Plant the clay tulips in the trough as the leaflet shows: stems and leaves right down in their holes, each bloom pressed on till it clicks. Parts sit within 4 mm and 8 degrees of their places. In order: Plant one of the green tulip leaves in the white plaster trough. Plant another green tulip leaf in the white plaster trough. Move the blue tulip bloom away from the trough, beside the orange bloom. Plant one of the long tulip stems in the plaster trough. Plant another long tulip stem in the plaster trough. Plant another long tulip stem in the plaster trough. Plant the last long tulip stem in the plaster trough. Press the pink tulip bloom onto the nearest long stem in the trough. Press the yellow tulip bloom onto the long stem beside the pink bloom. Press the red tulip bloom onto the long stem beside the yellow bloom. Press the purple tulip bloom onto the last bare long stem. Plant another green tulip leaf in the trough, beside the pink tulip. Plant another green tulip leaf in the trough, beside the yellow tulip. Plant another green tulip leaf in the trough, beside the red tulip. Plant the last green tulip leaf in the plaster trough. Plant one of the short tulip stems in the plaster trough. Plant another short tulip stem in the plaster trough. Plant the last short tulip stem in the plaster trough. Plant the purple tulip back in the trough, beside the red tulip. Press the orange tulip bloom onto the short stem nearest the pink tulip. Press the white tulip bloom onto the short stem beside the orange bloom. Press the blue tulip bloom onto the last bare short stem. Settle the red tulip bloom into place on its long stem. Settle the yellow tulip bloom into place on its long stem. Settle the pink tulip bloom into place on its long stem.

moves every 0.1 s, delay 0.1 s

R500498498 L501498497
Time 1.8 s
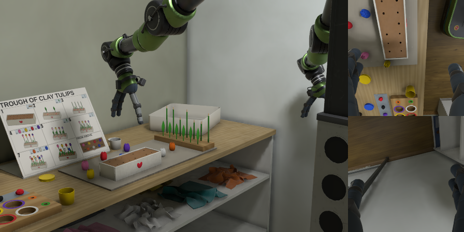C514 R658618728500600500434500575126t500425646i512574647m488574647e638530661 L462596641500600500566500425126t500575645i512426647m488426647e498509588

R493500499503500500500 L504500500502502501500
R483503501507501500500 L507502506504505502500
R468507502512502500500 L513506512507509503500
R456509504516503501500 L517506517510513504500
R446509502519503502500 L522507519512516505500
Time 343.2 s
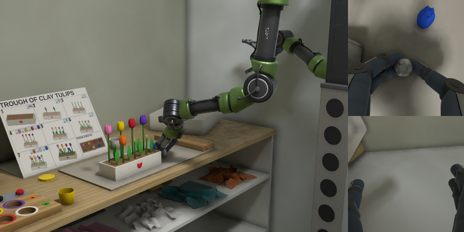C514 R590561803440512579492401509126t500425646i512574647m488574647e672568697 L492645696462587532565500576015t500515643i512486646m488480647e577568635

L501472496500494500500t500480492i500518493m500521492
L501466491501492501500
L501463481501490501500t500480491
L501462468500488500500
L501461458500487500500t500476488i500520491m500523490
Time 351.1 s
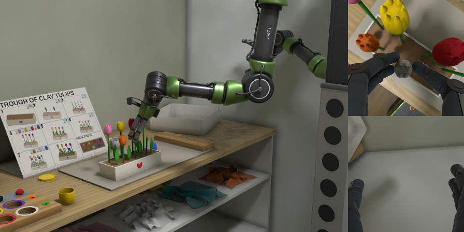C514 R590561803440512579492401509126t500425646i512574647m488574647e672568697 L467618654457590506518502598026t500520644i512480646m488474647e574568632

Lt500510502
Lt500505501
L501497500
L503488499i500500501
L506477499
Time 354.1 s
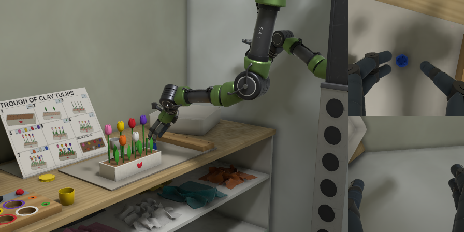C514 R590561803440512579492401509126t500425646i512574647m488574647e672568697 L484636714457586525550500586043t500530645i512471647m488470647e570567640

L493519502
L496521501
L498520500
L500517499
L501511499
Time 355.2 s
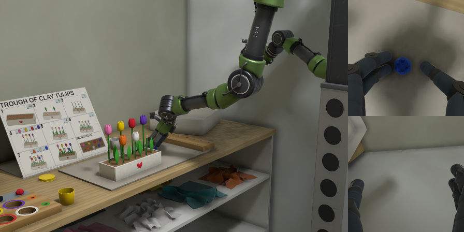C514 R590561803440512579492401509126t500425646i512574647m488574647e672568697 L482646714456586525550500586040t500529646i512472647m488471647e566566643

Lt500494500i500506500m500506500
Lt500494500i500506500m500506500
Lt500494500i500506500m500506500
Lt500494500i500506500m500506500
Lt500494500i500506500m500506500
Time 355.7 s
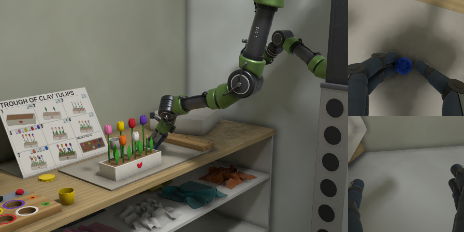C514 R590561803440512579492401509126t500425646i512574647m488574647e672568697 L482646714456586525550500586024t500521646i512481647m488479647e566566643

Lt500494500i500506500m500506500
Lt500494498i500505498m500506498
Lt500482491i500514494m500515494
Lt500471483i500523488m500524489
Lt500470483i500524489m500525489
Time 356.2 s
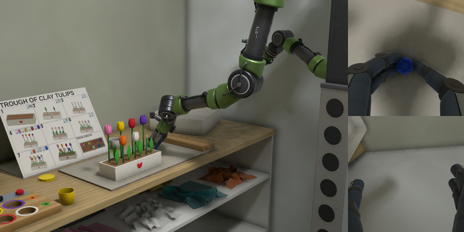C514 R590561803440512579492401509126t500425646i512574647m488574647e672568697 L482646714456586525550500586017t500517645i512484647m488481647e566566643

L500496500t500477489i500519492m500521492
L500491500t500479490i500518492m500520492
L500483500500499500500
L501475498500497500500
L504469492500495500500
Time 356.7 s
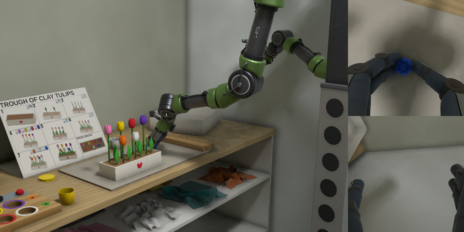C514 R590561803440512579492401509126t500425646i512574647m488574647e672568697 L481642715456586525550500587016t500516644i512484646m488481647e567567642

L506467484500494500500
L510467471500493500500
L513469459500492500500t500476488i500521491m500523490
L516470451500491500500t500474486i500523489m500525489
L517470448500491500500t500471484i500525488m500528487
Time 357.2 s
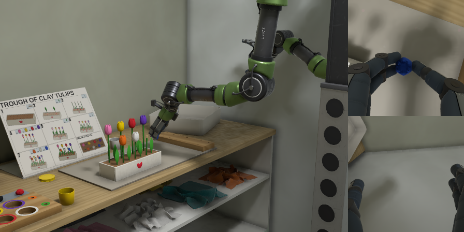C514 R590561803440512579492401509126t500425646i512574647m488574647e672568697 L485629704454587520541500591016t500516644i512484646m488481647e580568634

L515470447500490500500
L512471446500490500500
L506472445500490500500
L499473445499491500500
L493476447499491500500
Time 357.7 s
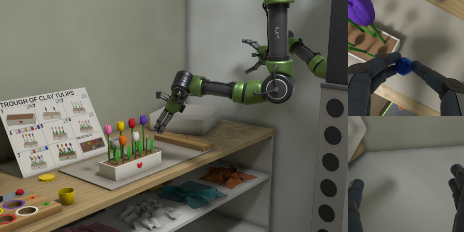C514 R590561803440512579492401509126t500425646i512574647m488574647e672568697 L490616680452587514527499596016t500515644i512485646m488481647e595567629

L489481451499491500500
L486493465
L486504479
L490507491t500474486i500524489m500526488
Lt500479491i500519492m500522491
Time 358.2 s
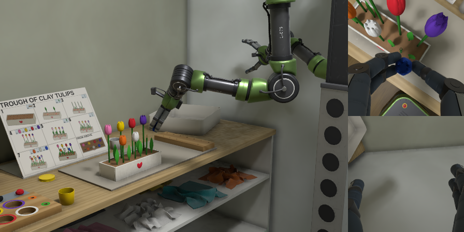C514 R590561803440512579492401509126t500425646i512574647m488574647e672568697 L485612664451587510519500598016t500515644i512485646m488481647e594568631

Lt500480491i500518492m500521491
hold
hold
hold
L496499500500500498500
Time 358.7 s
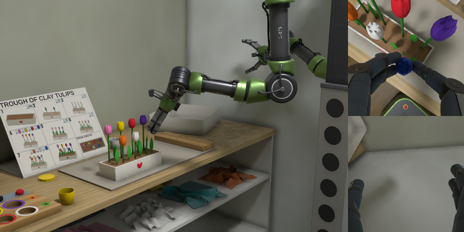C514 R590561803440512579492401509126t500425646i512574647m488574647e672568697 L484612664451587509518500598016t500516644i512485646m488481647e593568631

L491499501499500496500
L487500502499500495500
L485500502499500494500
L487500502499500494500
L490500501
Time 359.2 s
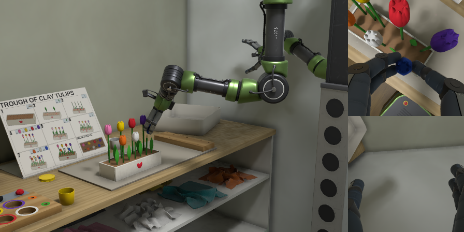C514 R590561803440512579492401509126t500425646i512574647m488574647e672568697 L479613665458590508518500598016t500516644i512485646m488481647e585568632

L495501501500500498500
L499502500500500499500
L501503500
L501504499
L501504499
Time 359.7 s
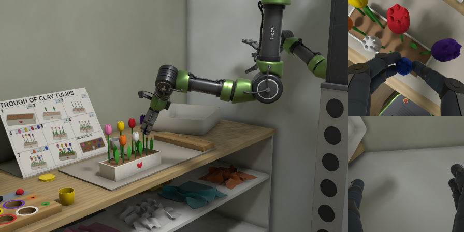C514 R590561803440512579492401509126t500425646i512574647m488574647e672568697 L477614665460591508518500598016t500516644i512485646m488481647e582568632

L500503499
L501502500
hold
hold
hold
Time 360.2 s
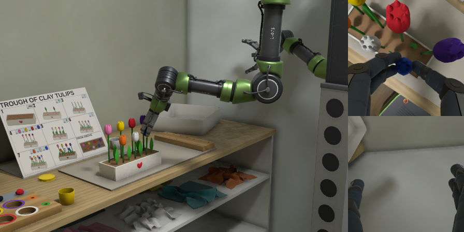C514 R590561803440512579492401509126t500425646i512574647m488574647e672568697 L477615665460591508518500598016t500516644i512485646m488481647e582568632

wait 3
L502499500
hold
hold
L500501499t500477489i500521490m500524489
L499504499t500474487i500523489m500526487
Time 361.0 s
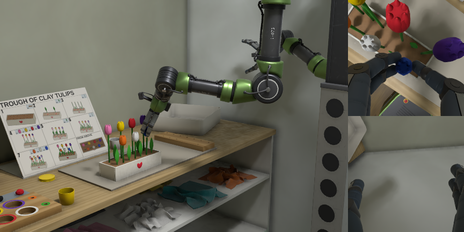C514 R590561803440512579492401509126t500425646i512574647m488574647e672568697 L477615665460591508518500598016t500516644i512485646m488481647e582568632

L499508499t500472485i500525488m500528486
L499510499t500476489i500521491m500524489
L500512499t500480491i500518492m500521491
L501514500t500477489i500520491m500523489
L501515500497500500500t500474487i500522490m500525488
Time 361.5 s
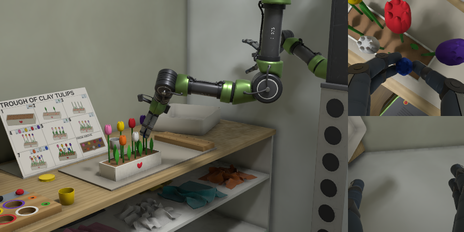C514 R591561803440512579492401509126t500425646i512574647m488574647e672568697 L477617665459591508518500598016t500516645i512485646m488482646e582568633

L501515501495500499500t500469483i500524489m500525489
L500514500497500496500
L500514498502500492500
L500513496506500495500t500471484
L502514495508499499500
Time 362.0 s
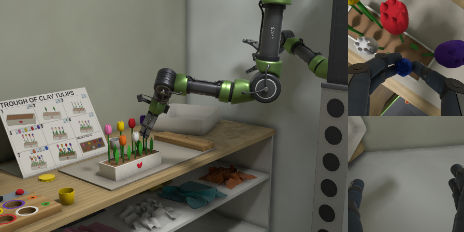C514 R591561803440512579493401509126t500425646i512574647m488574647e672568697 L476618665461592507518500598015t500515644i512485645m488481645e579568633

L504514497504500504500
L505514500499500506500
L503514501495500502500
L501514501495500497500
L500514500498500495500
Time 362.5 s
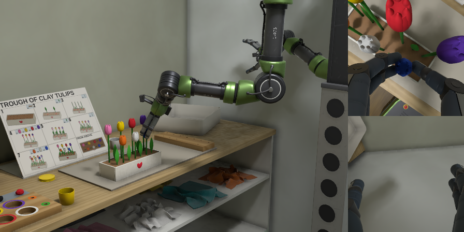C514 R591561803440512579493401509126t500425646i512574647m488574647e672568697 L477618665456589507518502598015t500515643i512485645m488481645e583568632

L500514499501500495500
hold
hold
hold
L502506499
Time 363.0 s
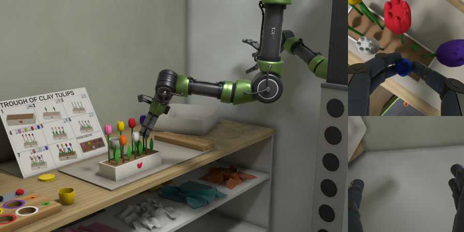C514 R591561803440512579493401509126t500425646i512574647m488574647e672568697 L476618665458590507518500598015t500515643i512485645m488481645e581568633

L501500499
L500499499
hold
hold
hold
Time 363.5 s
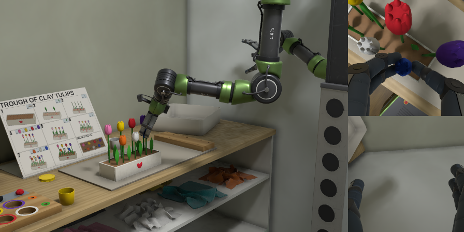C514 R590561803440512579492401509126t500425646i512574647m488574647e672568697 L476617665459591507518500598015t500515643i512485646m488480646e581568633

hold
Lt500485493i500513495m500514495
Lt500501500i500501500m500501500
Lt500502500i500499500m500499500
Lt500502500i500497500m500497500
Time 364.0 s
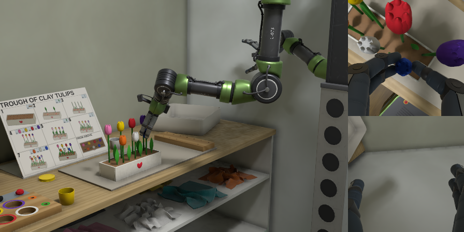C514 R590561803440512579492401509126t500425646i512574647m488574647e672568697 L476617665459591507518500598018t500517644i512484646m488480646e581568633

Lt500502500i500496500m500496500
Lt500508500i500489500m500492500
Lt500512501i500487500m500491500
Li500490500m500495500
Lt500506501i500495500
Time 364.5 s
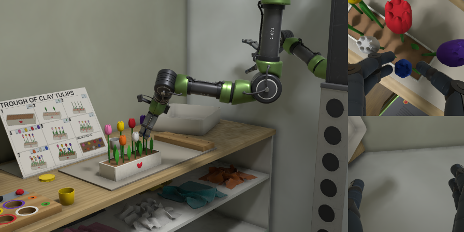C514 R590561803440512579492401509126t500425646i512574647m488574647e672568697 L476617665460591507518500598040t500528644i512472646m488470646e581568633

hold
L502493500t500501501
L504483499
L508472497
L512466493
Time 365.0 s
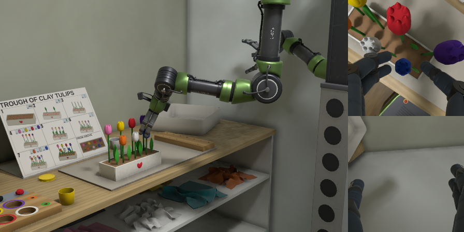C514 R590561803440512579492401509126t500425646i512574647m488574647e672568697 L477613665460591507518500598043t500531646i512470646m488470646e582568632

L516461489500501499500
L517457484500503498500
L508453487499504496500
L492450496499504496500
L478447506499504496500
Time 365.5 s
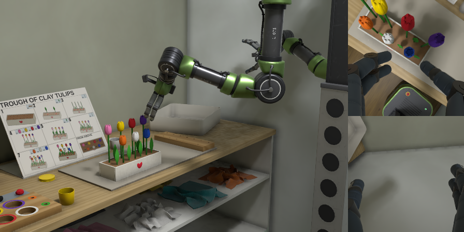C514 R591561803440512579492401509126t500425646i512574647m488574647e672568697 L481594660463592509522500598043t500531646i512470646m488470646e580568633

L472447511499503497500
L474453510499503497500
L480463508
L488475505500502498500
L495486502500501499500
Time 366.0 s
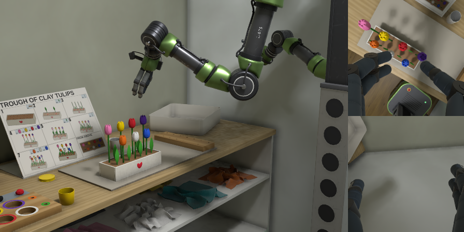C514 R590561803440512579492401509126t500425646i512574647m488574647e672568697 L471576664467594509526500597043t500531646i512470646m488470646e560566635

hold
hold
hold
L499505501500497502500
L498511501500493503500
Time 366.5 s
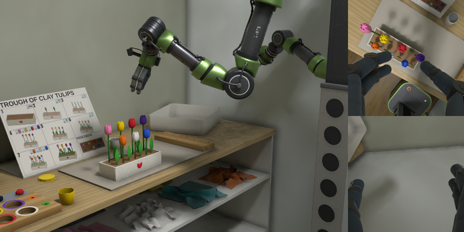C514 R590561803440512579492401509126t500425646i512574647m488574647e672568697 L470575665467594509525500597043t500531646i512470646m488470646e559565635

L497520502500488505500
L496525502500485506500
L496530503500483507500
L495531502501482508500
L495531502501482509500
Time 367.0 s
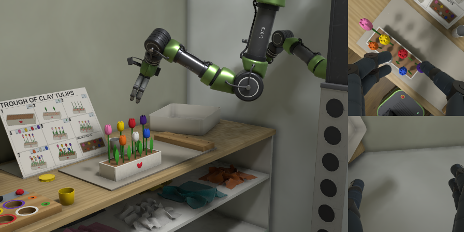C514 R590561803440512579492401509126t500425646i512574647m488574647e672568697 L468584666459591502507501600043t500531646i512470646m488470646e567567635

L496529502500483508500
L497523502500486507500
L498517501500489505500
L499510500
L500504500
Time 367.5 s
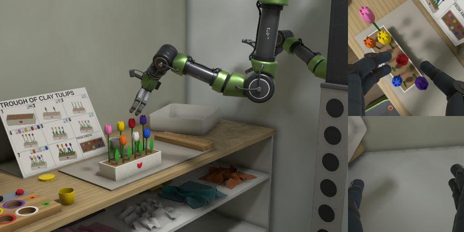C514 R590561803440512579492401509126t500425646i512574647m488574647e672568697 L466595666451587492484500599043t500531646i512470646m488470646e577568634

hold
hold
hold
L498508498
L495516496
L495521496
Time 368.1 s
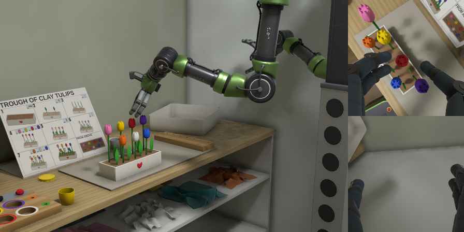C514 R590561803440512579492401509126t500425646i512574647m488574647e672568697 L465598666451587492483500599043t500531646i512470646m488470646e577568634

L496521498
L499519500501499501500
L500517501
L501511501
hold
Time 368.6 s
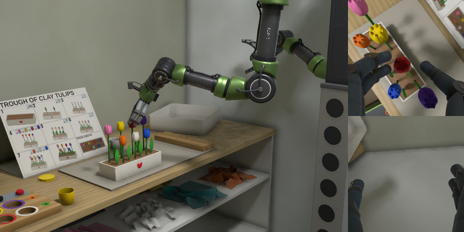C514 R590561803440512579492401509126t500425646i512574647m488574647e672568697 L464606666451587492483499598043t500531646i512470646m488470646e578568634

hold
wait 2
Lt500495500i500504500m500505500
hold
Lt500495500
Lt500495500i500504500m500504500
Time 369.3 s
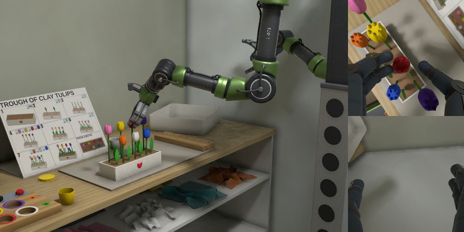C514 R590561803440512579492401509126t500425646i512574647m488574647e672568697 L464607666450586492483499598036t500527646i512473646m488474646e578568634

Lt500495500i500504500m500504500
Lt500495500m500504500
Lt500495500i500504500m500504500
Lt500495500i500504500m500504500
Lt500495500m500504500
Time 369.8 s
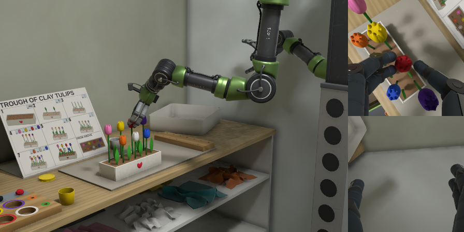C514 R590561803440512579492401509126t500425646i512574647m488574647e672568697 L464607666450586492483499598023t500519646i512479646m488480646e578568634

Lt500495500i500504500m500504500
Lt500499499i500499500m500499500
Lt500492496i500505498m500506498
Lt500484493i500511496m500512496
Lt500479490i500517494m500517493
Lt500481492
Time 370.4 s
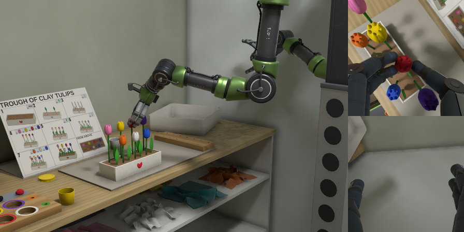C514 R590561803440512579492401509126t500425646i512574647m488574647e672568697 L464607666450586492483499598018t500516645i512480646m488481646e578568634

Lm500517494
hold
Lm500516494
hold
hold
L502499500
L503499501
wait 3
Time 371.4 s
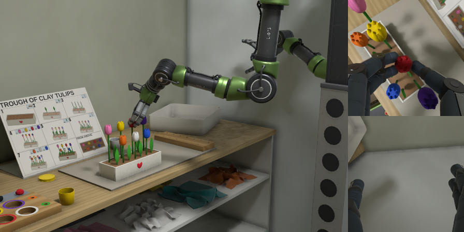C514 R590561803440512579492401509126t500425646i512574647m488574647e672568697 L464607666450586492483500598017t500515644i512481646m488482646e578568633

Lt500487494i500512496m500512495
Lt500495498i500504499m500504499
Lt500501500i500499500m500499500
Lt500502500i500498500m500498500
Lt500503500i500497500m500497500
Lt500504500i500496500m500496500
Lt500512500i500489500m500489500
Li500492500m500492500
Lt500509500i500495500
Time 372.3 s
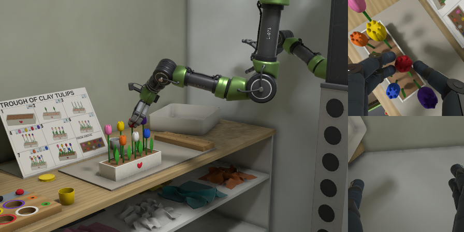C514 R590561803440512579492401509126t500425646i512574647m488574647e672568697 L464607666450586492483499598033t500524645i512473646m488474646e578568633

hold
L502498499t500502501
L503489499
L504480499
L503471497
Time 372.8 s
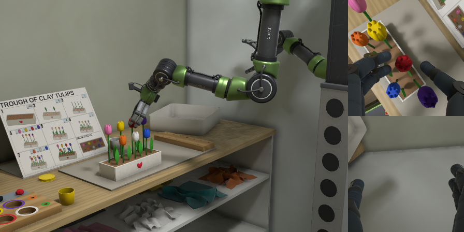C514 R590561803440512579492401509126t500425646i512574647m488574647e672568697 L464605666450586492483499598043t500531645i512470646m488471646e579568633

L499470493
L489477482
L479488472
L476496470499501500500
L480499475
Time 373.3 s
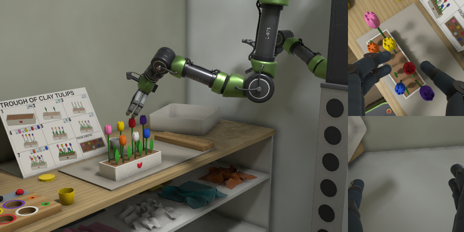C514 R590561803440512579492401509126t500425646i512574647m488574647e672568697 L460596660450586492483499598043t500531646i512470646m488471646e573568634

L488499485
L496499493500500500500
hold
hold
L501499500
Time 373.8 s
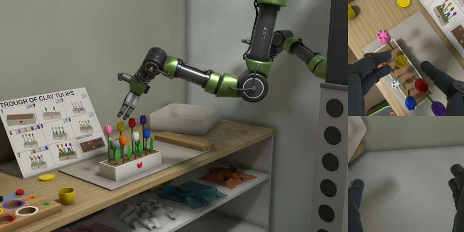C514 R590561803440512579492401509126t500425646i512574647m488574647e672568697 L456596655450586492483500599043t500531646i512470646m488471646e570567634

hold
L499504498
L497512496
L496518496
L497520497
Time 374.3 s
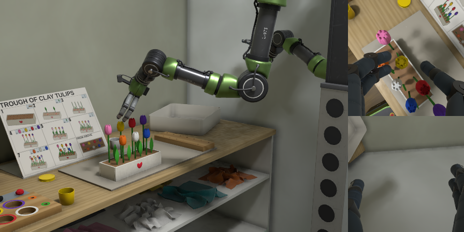C514 R590561803440512579492401509126t500425646i512574647m488574647e672568697 L455598654451587492483500599043t500531646i512470646m488471646e570567634

L498520500
L499519502
L500514502
L501508501
hold
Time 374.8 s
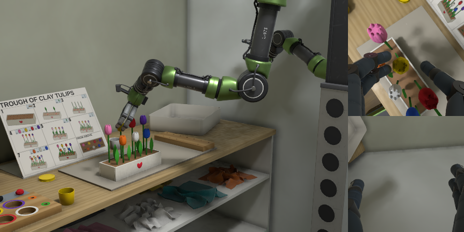C514 R590561803440512579492401509126t500425646i512574647m488574647e672568697 L454607654451586492483500599043t500531646i512470646m488471646e570567634

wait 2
Lt500495500i500503501m500504501
Li500504501
Lt500495500i500504500m500505500
Lt500495500i500505500m500506500
Lt500495500i500506500m500506500
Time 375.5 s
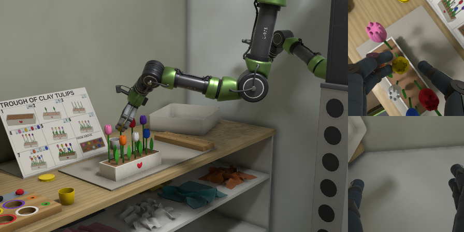C514 R590561803440512579492401509126t500425646i512574647m488574647e672568697 L454607654450586492483500599035t500526646i512474647m488474647e570567634

Lt500495500m500505500
Lt500495500i500505500m500506500
Lt500495500i500506500m500506500
Lt500495500m500506500
Lt500499500i500505500m500501500
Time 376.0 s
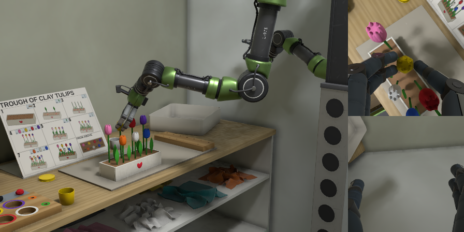C514 R590561803440512579492401509126t500425646i512574647m488574647e672568697 L454607654450586492483500599021t500519646i512481647m488482647e570567634

L501499500t500496498i500503499m500504498
Lt500487495i500509497m500510496
Lt500479491i500514494m500516494
Lt500481492
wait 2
L502499499
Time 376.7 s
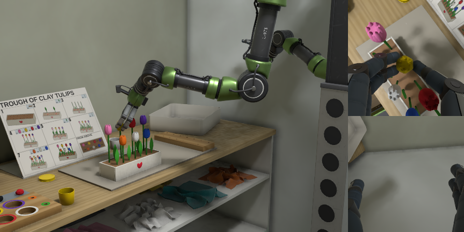C514 R590561803440512579492401509126t500425646i512574647m488574647e672568697 L454607654451587492483500599017t500517645i512483647m488483647e570567634

hold
L503499499
L502499499
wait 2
Lt500487495i500511496m500512496
Lt500496499i500504499m500504499
Lt500501500i500499500m500499500
